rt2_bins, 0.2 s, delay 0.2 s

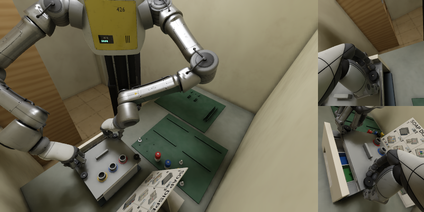R 568 -212 132, 1 -2 -100, 20 98 -1, 32, tips 15 26 134, 26 75 136, 7 75 135, -11 44 67. L 451 -47 131, 0 2 -100, 50 87 2, 36, tips 14 -26 134, 26 -78 135, 7 -77 135, -11 -44 67. Base. Camera 923 49 752, -72 18 -67, 19 98 6

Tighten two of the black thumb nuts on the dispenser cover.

0 129 129 128 128 128 205 174 128 128 128 128 128 128 128 128 128 128 128 128 127 127 128 127 129 202 173 128 128 128 128 128 128 128 130 128 128 128 128 128 128 128
